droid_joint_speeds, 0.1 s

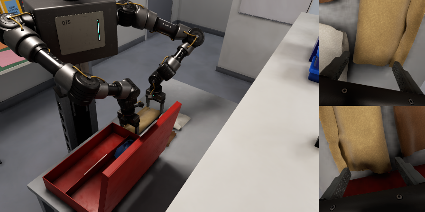R joints 68 -17 -115 78 -63 -16 77, 337 115 42, -4 8 -100, 95 32 -1, 90. L joints 66 55 -125 126 -48 -41 -102, 256 342 42, 0 0 -100, -95 -32 0, 87. Torso joints 875. Base. Camera 1167 -391 941, -61 52 -60, 60 79 7

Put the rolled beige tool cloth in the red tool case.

[-0.08, 0.00, -0.03, -0.11, 0.04, -0.02, -0.10, 0.22, -0.07, -0.03, 0.01, -0.15, 0.06, 0.08, -0.09, 0.24, 0.001, 0.000, 0.000, 0.00]
